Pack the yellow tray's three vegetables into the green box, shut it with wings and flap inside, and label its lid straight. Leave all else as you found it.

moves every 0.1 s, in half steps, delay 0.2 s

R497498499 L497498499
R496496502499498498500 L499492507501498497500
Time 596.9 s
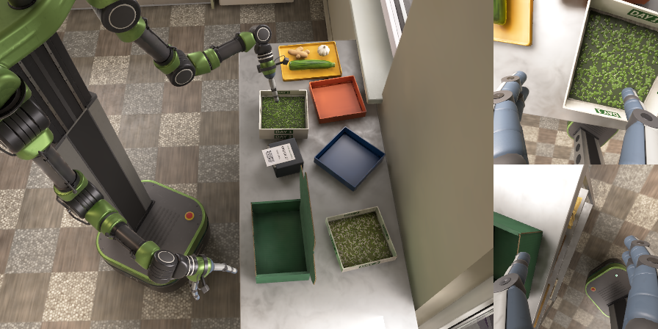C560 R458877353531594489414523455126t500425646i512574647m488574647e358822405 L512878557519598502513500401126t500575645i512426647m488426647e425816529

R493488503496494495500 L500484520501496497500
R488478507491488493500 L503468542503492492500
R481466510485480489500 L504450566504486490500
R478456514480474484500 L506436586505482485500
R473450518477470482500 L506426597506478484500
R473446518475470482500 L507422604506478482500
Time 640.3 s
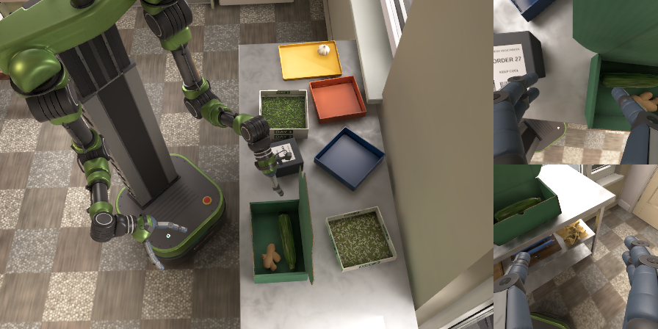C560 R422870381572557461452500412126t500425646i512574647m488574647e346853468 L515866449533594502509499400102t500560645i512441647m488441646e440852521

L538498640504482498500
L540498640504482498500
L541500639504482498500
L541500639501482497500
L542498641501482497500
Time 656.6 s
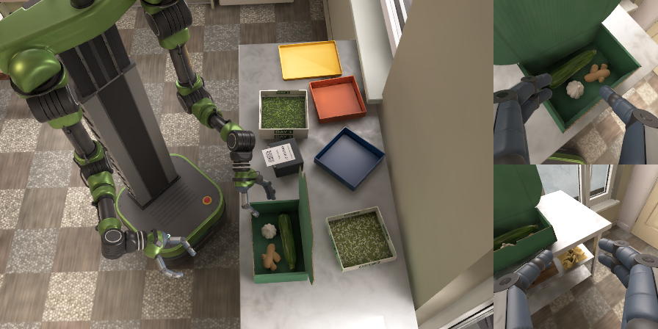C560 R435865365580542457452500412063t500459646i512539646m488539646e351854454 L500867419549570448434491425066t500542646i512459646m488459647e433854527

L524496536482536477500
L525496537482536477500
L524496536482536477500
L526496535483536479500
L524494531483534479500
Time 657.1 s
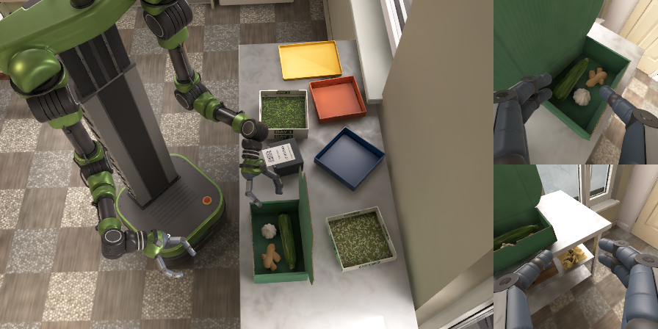C560 R435865365580542457452500412063t500459646i512539646m488539646e351854454 L505866425543554428416494446066t500542646i512459646m488459647e432854531

L520494526487528484500
L512496519490520487500
L505496513
hold
hold
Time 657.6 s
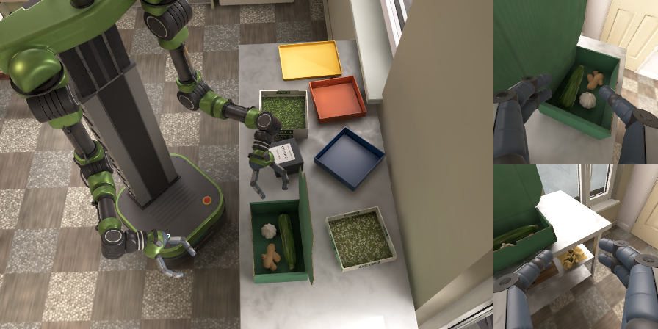C560 R435865365580542457452500412063t500459646i512539646m488539646e351854454 L509865430533543416407500463066t500542646i512459646m488459647e434854530

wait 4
R501498502
hold
hold
R499500503
hold
hold
R499494503 L498494501
R499482503e500486500 L498484501e502484499
R499466503e500468500 L500466500e502468499
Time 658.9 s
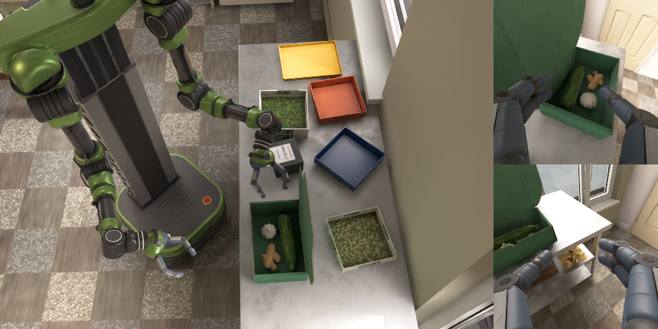C560 R435865366580542457452500412063t500459646i512539646m488539646e351854454 L509865430533542416407500463066t500542646i512459646m488459647e434854530

R498448501e500452500 L501448502e504452498
R498436501e501446497 L499436503e504446498
R498434501e501446497 L499434503e504444498
R499440503e501446497 L498440501e502446499
R499444503e500446500 L498444501e502446499
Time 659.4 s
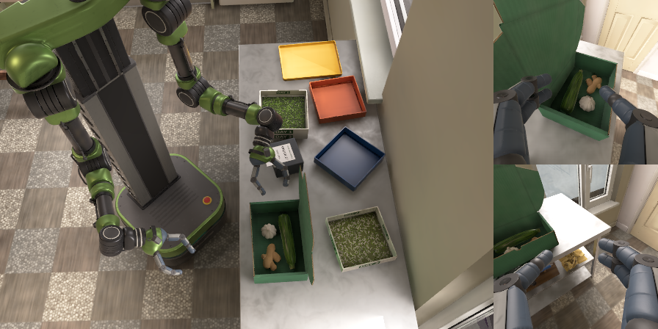C560 R435855366579542457452500412063t500459646i512539646m488539646e351846454 L509855430533542416407501463066t500542646i512459646m488459647e435845530

R499446503e500446500 L498446501e502446499
R498446501e500446500 L499444503e502446499
R498448501e500446500 L499448503e502446499
R498456501e500446500 L499456503e500446500
Re500460500 L498472501e500460500
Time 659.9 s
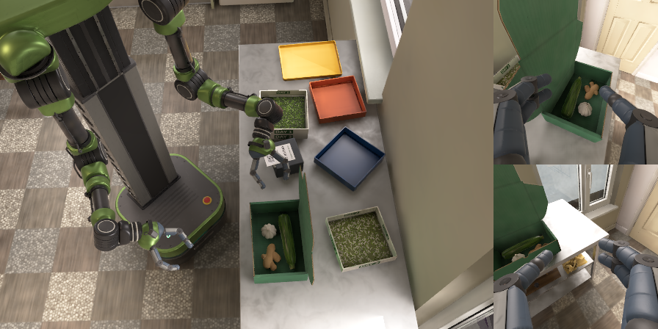C560 R435843366579542457452500412063t500459646i512539646m488539646e351834454 L509843430533542416407501463066t500542646i512459646m488459647e435834530

R499486503
hold
hold
hold
hold
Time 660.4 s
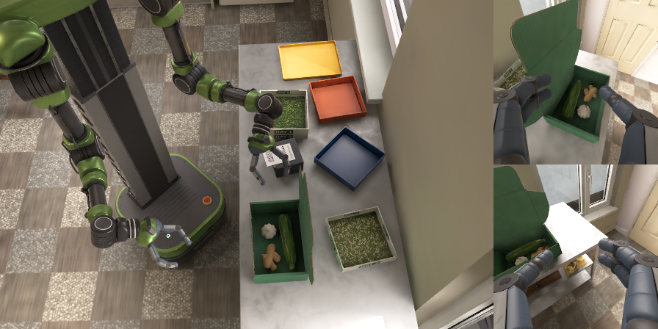C560 R435840366579542457452500412063t500459646i512539646m488539646e351829454 L509840430533542416407500463066t500542646i512459646m488459647e435829530

R498498501 B501497503
B502491509
B503483518
B505475526
L494498496 B507467533
L494498496 B508461540
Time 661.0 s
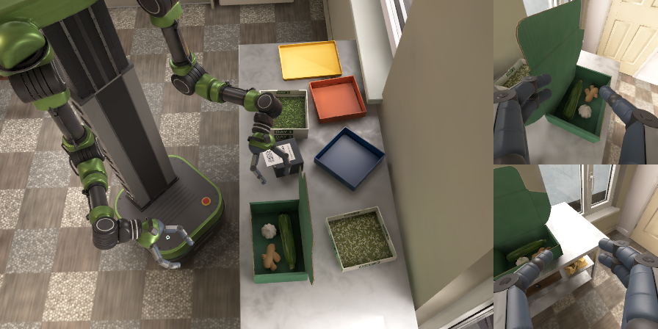C560 R438840365581543460456500410063t500459646i512539646m488539646e350829447 L509840432536542417408500460066t500542646i512459646m488459647e430829527

B510455546
B512450552
B513445557
B514442561
B515439564
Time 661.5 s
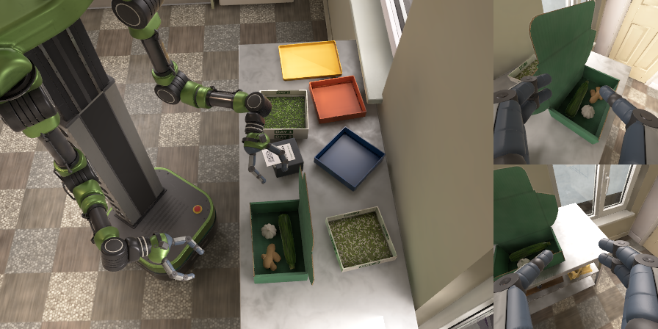C560 R450840355587542474472500404063t500459646i512539646m488539646e349829420 L508840434550542425417500445066t500542646i512459646m488459647e413829514

B515436566
B516435568
B516434569
B516435568
B516436566
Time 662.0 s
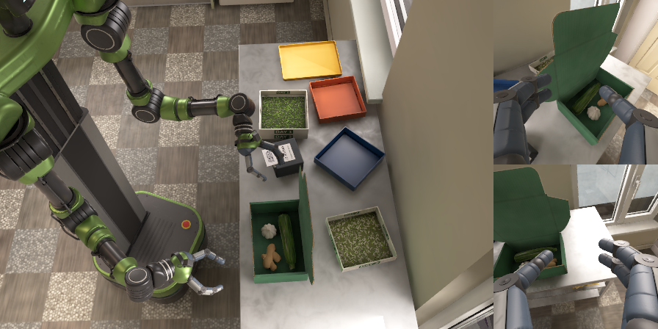C560 R469840347591542497497500400063t500459646i512539646m488539646e356829384 L506840438568542440433501426066t500542646i512459646m488459647e394829491

B516439564
B514442561
B512446557
B511450552
B510456546
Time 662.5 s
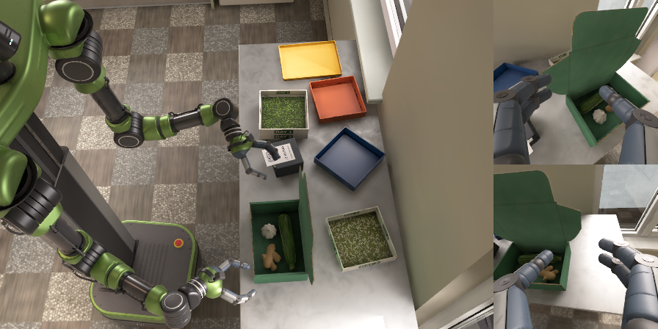C560 R491840344588543519521500402063t500459646i512539646m488539646e371829353 L504840441580542458453501412066t500542646i512459646m488459647e382829466

B509462540
B507468533
B505475525
B503483517
B502491510
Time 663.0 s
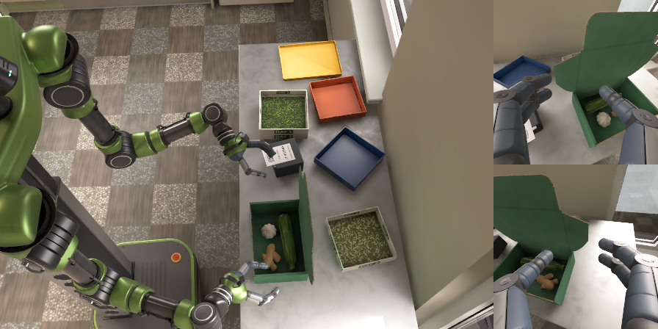C560 R504840345584542533536500407063t500459646i512539646m488539646e383829337 L503840442586542471468501405066t500542646i512459646m488459647e378829450

hold
hold
hold
hold
hold
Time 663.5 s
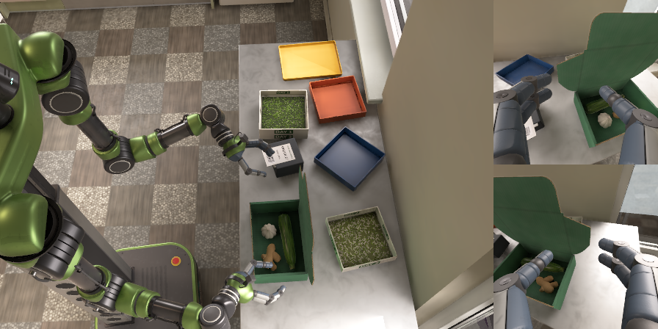C560 R506840346584542535538500408063t500459646i512539646m488539646e385829335 L502840444587542473470500405066t500542646i512459646m488459647e378829448

hold
R511510500500498500500 L511508500500502500500t500498499i500502500m500502500
R525522502500494500500 L523522503500506500500t500494499i500505500m500505500
R550542505500488500500 L548544506500512500500t500498500i500502500m500502500
R574560506500482500500 L570562507500516500500t500501500i500499500m500499500
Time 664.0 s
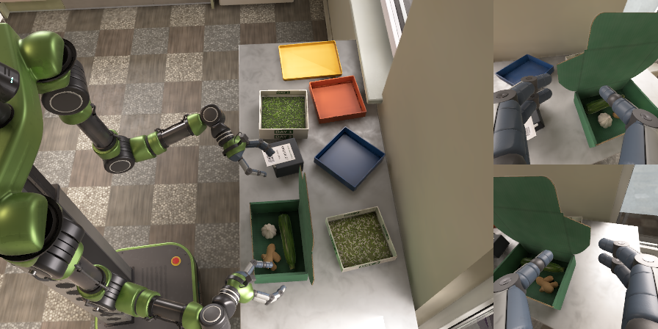C560 R507841345583542535539500408063t500459646i512539646m488539646e387829335 L503841443586542473470501405064t500541646i512460647m488460647e380829449

R590572508500480500500 L587572506500518500500i500498500m500498500
R598574511500480500500 L595574503500518500500
R592562518 L591560494
R583542526500498500500 L583542485500502500500
R561522537500510500500 L564522473500490500500
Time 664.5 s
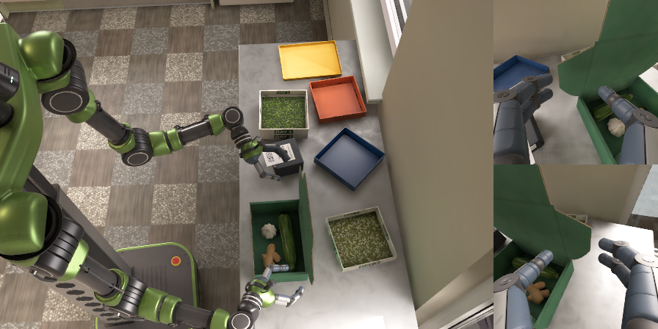C560 R524854347578542546550500413063t500459646i512539646m488539646e408826329 L519854444583542463459500409063t500541645i512460647m488460647e400824455

R543508545500520500500 L545508463500480500500
R521502543498530501500 L524500459501470502500
R503498538500536500500 L506500463501464502500
R490498528500542500500 L494498470500458500500
R483498522500546500500 L486498478499454498500
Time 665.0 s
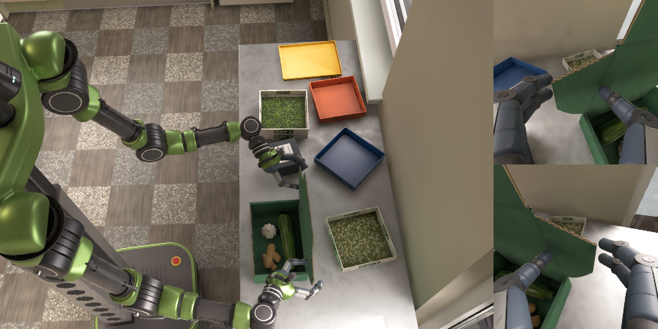C560 R535859355583543537541500409063t500459646i512539646m488539646e410825332 L531859438586543472469500405064t500541645i512460646m488460647e403823452

R480498519500548500500 L481498480499452498500
R476498521499548498500 L478498479499452498500m500504500
R472498525499546498500 L473498472500454500500m500506500
R465498530501542497500m500494500 L468498466500458500500t500497500i500503500m500504500
R457496538502530499500t500501500i500499500m500497500 L460496456499470498500t500492500i500507500m500507500
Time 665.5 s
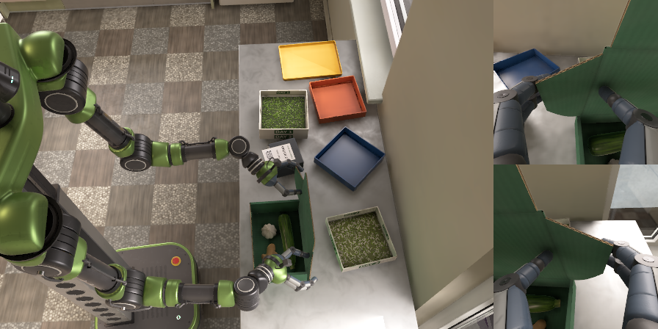C560 R533859359590543508509499400066t500459645i512540646m488545646e396828336 L529859434590543501501500400067t500541645i512460646m488454647e391827446

R449496543t500507499i500494500m500493500 L453496450t500488498i500511499m500511499
R448498546502498499500t500513498i500489499m500488500 L452498449499502498500t500503500i500501500m500507500
R455500538500486500500t500498500i500500501m500493500 L461500458500512500500i500497500m500506500
R473500524i500503500m500494500 L476500473500512500500i500494500
R486500513500492500500t500492501i500505500 Li500496500
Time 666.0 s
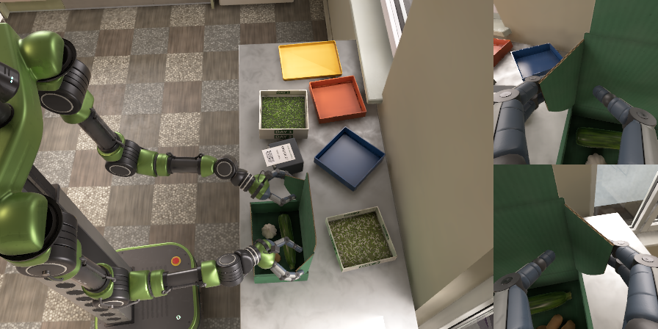C560 R523858367590542496496500400055t500467644i512536646m488541646e387829336 L520858425590542513514500401060t500538645i512462647m488458646e381829444

Rm500496500 Li500498500m500505500
R496498502i500501500 Li500501500
Rm500495500 Li500501500m500506500
Ri500499500
R493498505500496500500 L494498496500504500500m500506500
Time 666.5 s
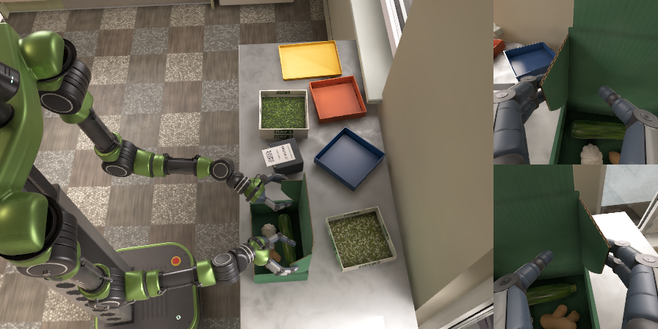C560 R521859368590543499499500400065t500459645i512541646m488542647e386829336 L519859424590542510511500401065t500541645i512459646m488458647e381829444

R489498511500490500500m500495500 L490498491500510500500
R483498520500478500500m500494500 L483498485500522500500
R479498526500468500500 L479498481500532500500
R479498526499460498500 L478498479500540500500
R482496525501454497500 L483498479498544501500
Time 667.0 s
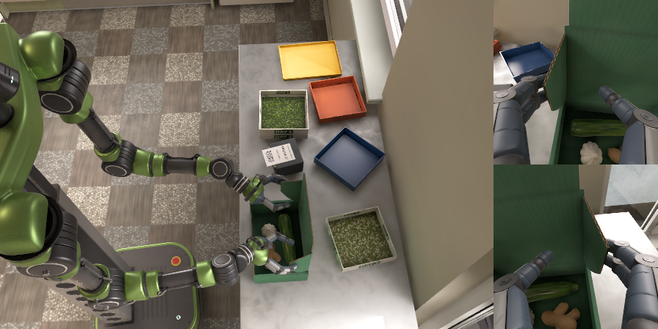C560 R520859370590543506507500400064t500459645i512540646m488540647e385829336 L517859422590542504504501400064t500541645i512459646m488460647e380829445

R487496521502452499500 L487498479498546501500i500501500
R491498519500452500500 L492498482500548500500i500502500
R494498518500454500500 L497498482500546500500i500503500
R496498517500458500500i500497500m500499499 L497498484500542500500i500504500
R493498505500466500500i500496500m500503500 L495498493500534500500i500505500m500498500
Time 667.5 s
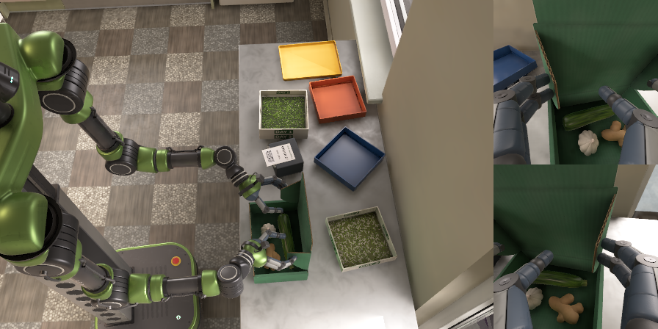C560 R517859376583542537541500409063t500459645i512543646m488536647e391829336 L514859417586542472469500405064t500541645i512457646m488463647e386828446

R490498491500478500500i500494500 L490498507500524500500i500507500m500496500
R478494468500488500500i500493500 L477494527500512500500i500507500
R468490450i500493500m500502500 L463488546i500507500
R461484438497496499500i500494500 L455480552506502498500i500506500
R460480437494494496500i500495500 L454476545511504495500i500505500
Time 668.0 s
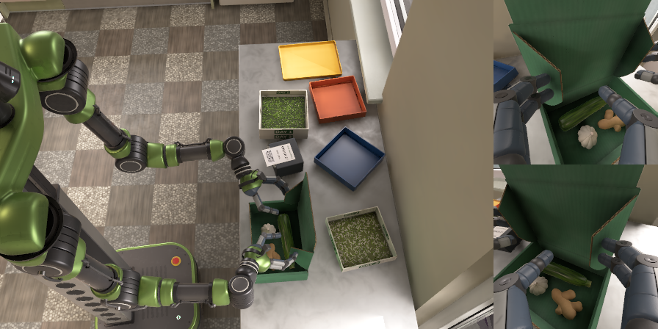C560 R515858374576542550555500416064t500459645i512541647m488539647e395829335 L512858418581542459455500411064t500541645i512459647m488461647e388827448

R470478443491490493500 L466470527523506492500
R482482453487486490500i500498500 L479468507530510489500
R492484460486482487500i500501500 L491466493538512488500i500501499
R498484464483480485500i500503500 L496466484542514487500i500499500
R499484466483480485500 L497466482544514486500i500497500
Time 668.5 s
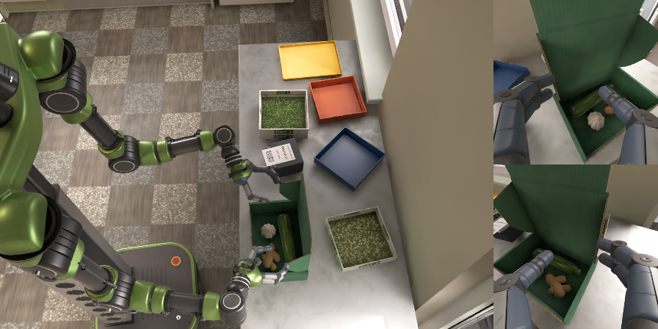C560 R508854362574541553561491421062t500459645i512537647m488540647e393829334 L505852424581544461450517415062t500541645i512464647m488460647e383828447

R499484466483480485500 L495466483543514484500i500496500
R499484466483480485500 L495464483543516484500
R499484468483478485500i500501500 L495464483541516485500
R499484468483478485500 L497464482542514487500
R500484470483478485500 L499466481544514486500
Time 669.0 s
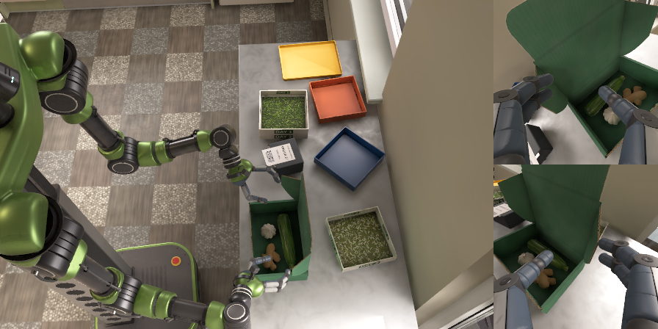C560 R508851356571540558569477432063t500459645i512539647m488540647e398828332 L505846421582546466446544429063t500541645i512461646m488460647e384828446

R504486472483480485500 L505468481543514484500
R507490475482480484500 L510470483543514484500
R511494480481480482500 L520470485543514484500
R515496485481482480500 L528472488543514484500
R517498489479482481500 L532472489543514484500
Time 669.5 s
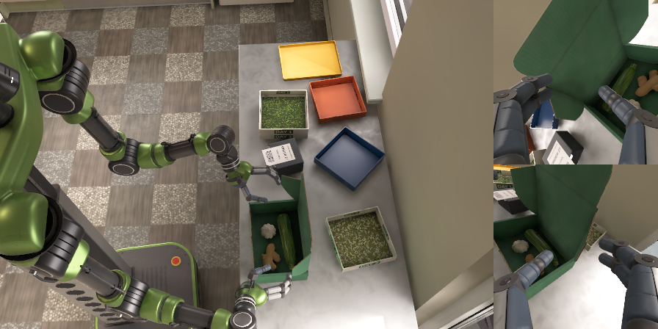C560 R509849350566540564575461447063t500459645i512540647m488540647e404827329 L506840417584547472446569452064t500541645i512460646m488460647e387828444

R519498490478482479500 L535474490541514485500
R520500491478482479500 L535472490541514483500
R520498491478482479500 L535474490542514482500
R518498490479482481500 L532474489541514483500
R516498491481484482500 L530476489539512484500
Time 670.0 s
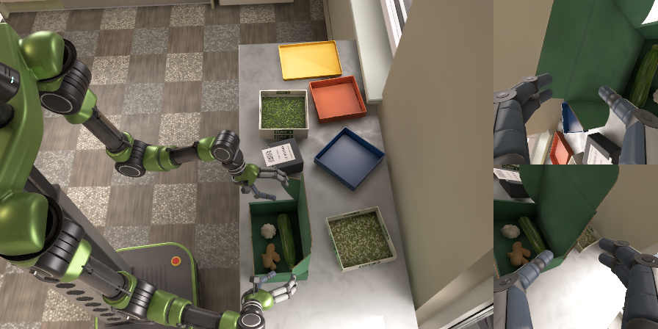C560 R514849347563540567574443464063t500459645i512540647m488540647e409825328 L513834415587544478451585482064t500541645i512460646m488460647e394826442

R514498492485486485500 L525478492531510487500
R509498496488490488500 L517484495524508490500
R504498498 L510490498515504494500
hold
R498498501497500499500
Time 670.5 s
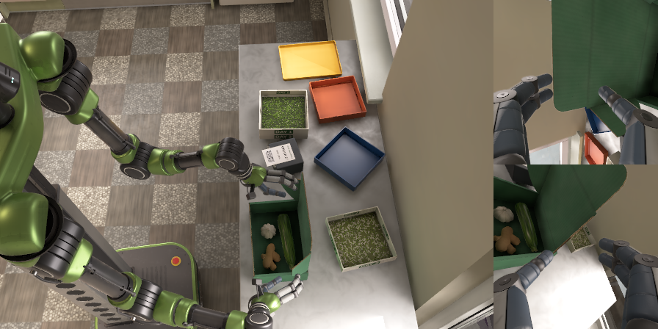C560 R517849345561541568570432479063t500459645i512540647m488540647e413824327 L519830413589541481460591506064t500541645i512460646m488460647e399825439

R498498501
hold
hold
R501498502499498498500 L512498502
R503500503497496499500 L528500504
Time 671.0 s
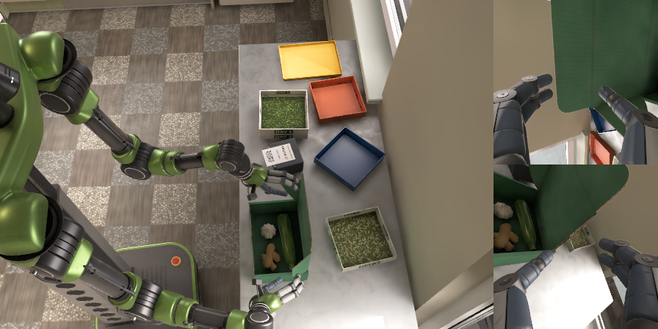C560 R517849345561541568569431480063t500459645i512540647m488540647e413824327 L520830413590540481460591508064t500541645i512460646m488460647e399825439

R511500506495492498500 L551502507
R517502508492488497500 L567508511499500498500
R522504510490486496500 L565518510499500492500
R524504511490484496500 L549528508496500484500
R524502511490482496500 L520532502494500474500
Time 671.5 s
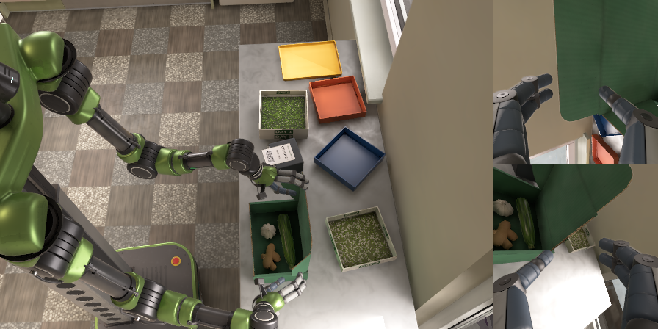C560 R521850347557543570569429488063t500459645i512540647m488540647e417823327 L531832414590538481463592508064t500541645i512460646m488460647e406822438

R522502510490482496500 L496530500492500465500
R522502510490484496500 L477530497491500458500
R522502510490484496500 L472526495491500454500
R524504511489484494500 L472526495491500452500i500505500
R526504511489484494500 L474528496491500452500i500508500
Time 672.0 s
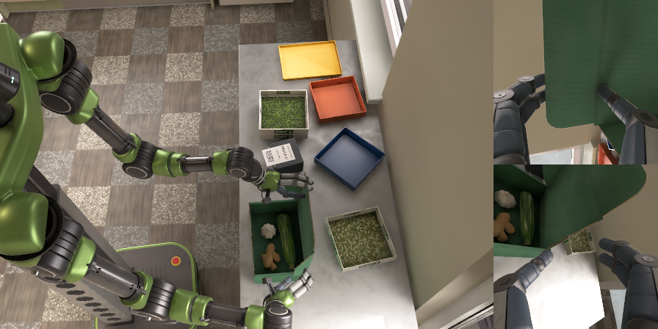C560 R525851349549547573567426502063t500459645i512540647m488540647e425819326 L531836414597512480488599502067t500541645i512454646m488458647e396825440

R525506509490484496500 L474530496491500452500i500510500m500503500
R524504510490486496500 L474534494491500452500t500502501i500512500m500505500
R518502507492490497500 L470538495490500456500i500514500m500507500
R510502504495494498500 L465544495493500462500i500515500m500509500
R505500502 L460552497496500476500i500517499m500510500
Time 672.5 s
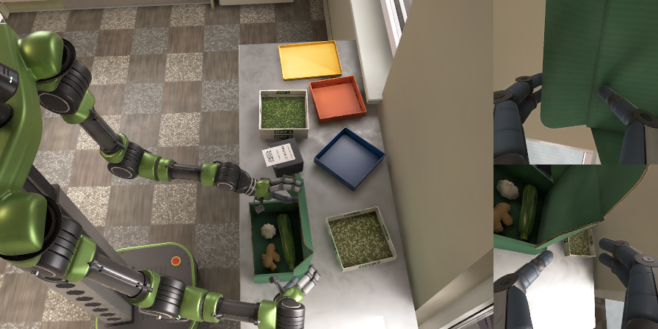C560 R530852350543550575564425514063t500459645i512540647m488540647e432815327 L526840412596478481522598495072t500542646i512452647m488454647e386828442

L458556498t500499500i500518499m500511500
L461556499500500506500i500516498m500510499
L463554500504500520500i500514498
L473546503507500532500
L480540504508500540500i500508499m500502500
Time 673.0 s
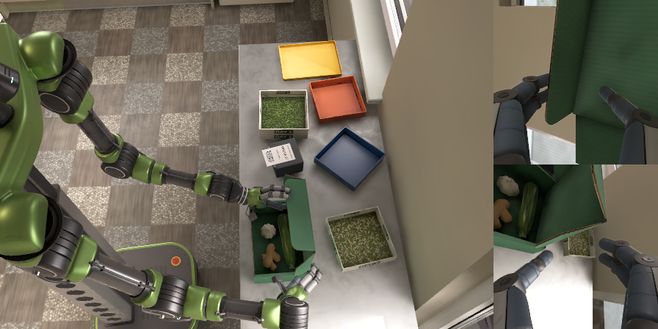C560 R531852351543551575564425515063t500459645i512540647m488540647e433815327 L520850412595475481525597495061t500542646i512463646m488464646e380829443

L486532504508500544500i500506500m500501500
L489526505509500546500i500504500m500500501
L492522506509500548500i500503500m500499500
L492518506511500545500i500502500
L492510506508500540500i500501501
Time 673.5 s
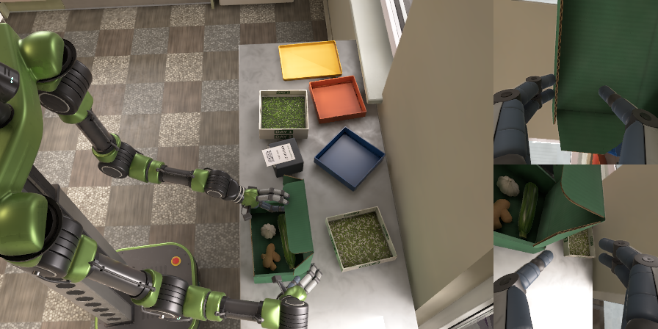C560 R531852351543551575564425515063t500459645i512540647m488540647e433815327 L517857413598505480495600501060t500541646i512465646m488463647e379829443

L491500504508502534500i500501501m500500499
L489480505506504530500i500501500m500501500
L487458505505508528500i500501500m500501500
L491434508508514529500i500500499
L498418512507518532500i500500499
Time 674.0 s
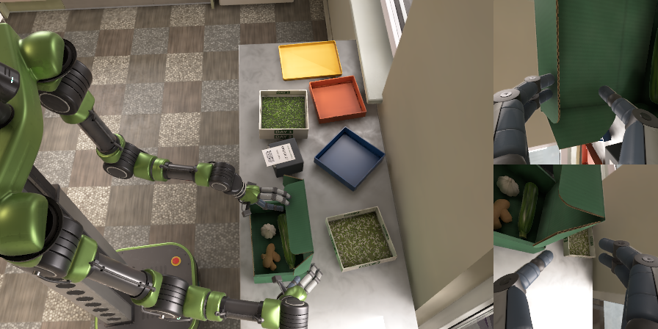C560 R531852351543551575564425515063t500459645i512540647m488540647e433815327 L515855413592532478469595507063t500541646i512463647m488460646e384828442

L509414522506522534500i500500499
L515422535502526536500i500499500m500499500
L510444559494528533500
L499466581487528531500
L491488597480528530500i500499500
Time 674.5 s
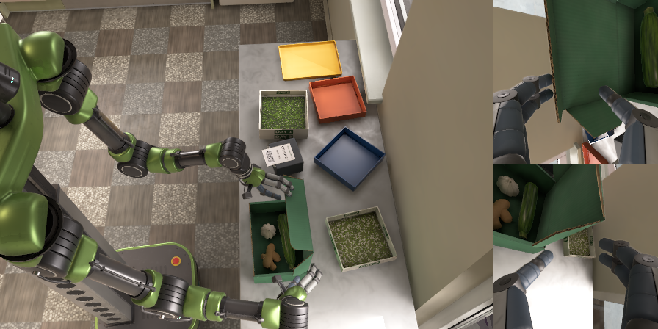C560 R531852350543551575564425515063t500459645i512540647m488540647e433815327 L516842418579551466451586516063t500541646i512461646m488460646e399825442

L488502605476526530500
L498518603470526528500
L514532594472524525500
L534544575471520519500
L548550556475516513500
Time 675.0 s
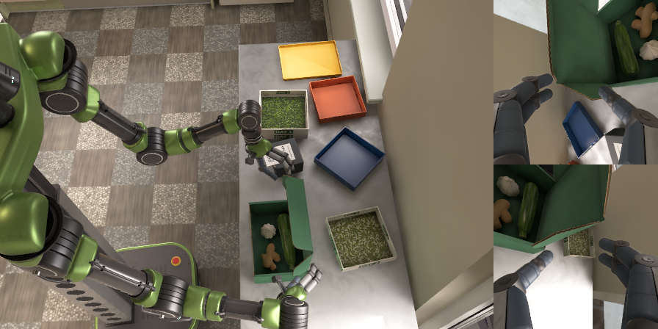C560 R531852351543551575564425515063t500459645i512540647m488540647e433815327 L516843438559557443437577512064t500541646i512461646m488460646e411819453

L547544534481512506500
L538534519487506501500
L522520506
L507508501497500499500
hold
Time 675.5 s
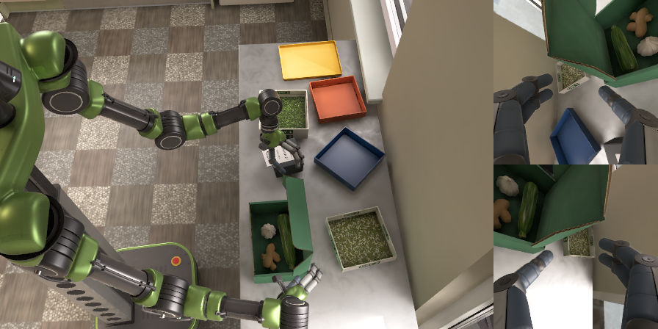C560 R531852351543551575564425515063t500459645i512540647m488540647e433815327 L525852445551551431434575507064t500541646i512461646m488460646e424811460

hold
hold
hold
R505500507499498503500 L506502493501502502500
R510502513500496504500 L513504484500502504500
R522506526499494509500 L525508472499504507500
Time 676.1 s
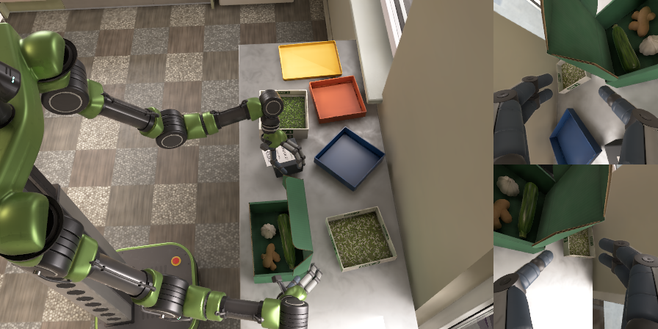C560 R531852351543551575564425515063t500459645i512540647m488540647e433814327 L525852445551551431434575507064t500541646i512461646m488460646e424811460

R528510536498494512500 L534510462499504509500
R523508544498494512500 L528510453500506511500
R511508545499494509500 L516508450
R493504546 L498504449
R479500543 L484500452500502500500
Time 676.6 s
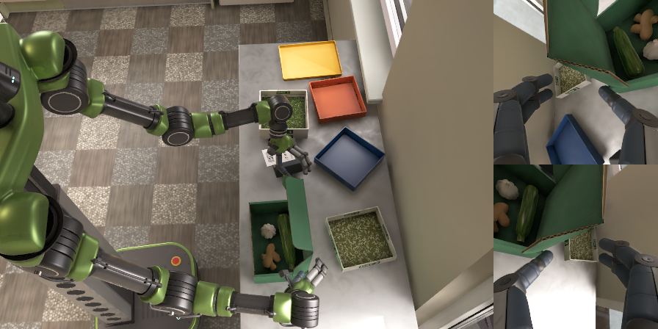C560 R535854357536554576568429518063t500459645i512540647m488540647e441809329 L530854438546554429430571509064t500541646i512461646m488460646e433804458

R467500540500496494500 L472498455500506494500
R460502534500492485500 L467502462501508487500
R456508523502486475500 L460508471501512476500t500499499
R450512515504482468500 L453512481501516467500
R447516507503482462500 L447518488501518462500
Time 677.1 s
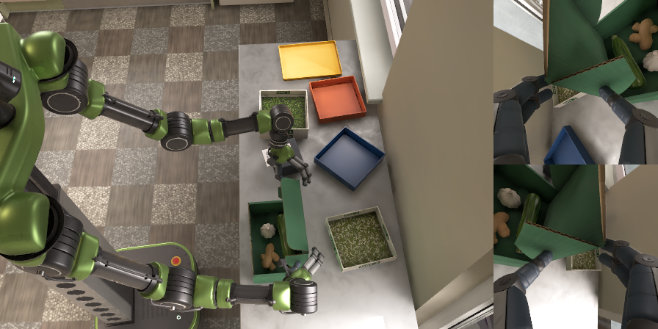C560 R530855365535552578563426521064t500459645i512540647m488540647e435814332 L526855429545552427435574513064t500541646i512461646m488460646e426810454

R444520502503482460500 L444520491503518460500
R444524500502482458500 L443524494502518458500
R445526499502484458500 L446526495504518457500
R448530496502484458500 L449530498504516457500
R452534494502486458500 L450534499504516457500t500501501i500500501
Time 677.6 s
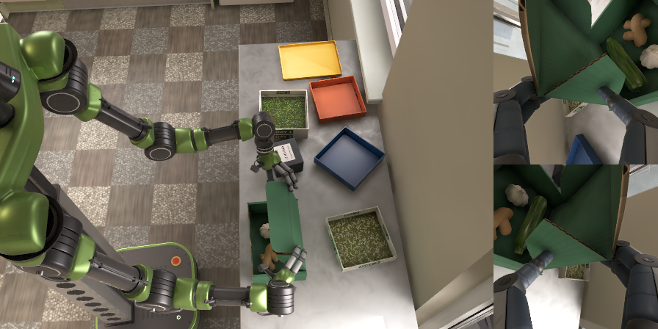C560 R520859366537542583540412527064t500459645i512541647m488540647e418822332 L517859427548541423457588521063t500541645i512460646m488460646e410820452

R456536493502486458500i500499500 L454538504504514457500
R461536490503488460500 L459538506503512460500i500501501
R469530489501492467500i500498500 L468530507504508468500
R477522492501494476500 L476522506503506477500i500503500
R487512495i500497499 Li500504499
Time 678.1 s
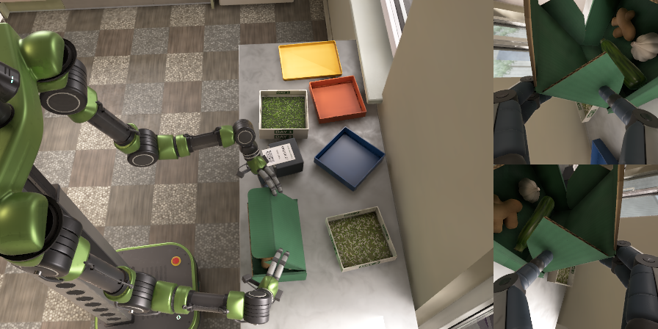C560 R511865365539529587509404528065t500459645i512541647m488540647e405827333 L507866427550529418487596526066t500542646i512457647m488460646e396825451

R492506497501498493500 L492506501500502494500t500499500
Li500504499
Ri500497500 L496500500499500498500
hold
Lt500498500
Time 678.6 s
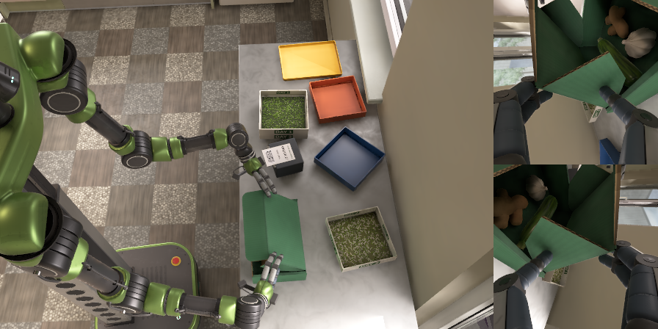C560 R509868364539526588501404528064t500459645i512541646m488540647e402827333 L505868428551526418496596527065t500542646i512459647m488460646e394826450

R500494496
R502490490i500497500 Li500504499
R512480482496496502500 Lt500498499
R523468477491492504500t500501501i500499500
R539456479481486506500i500501500 Lt500498499i500504500
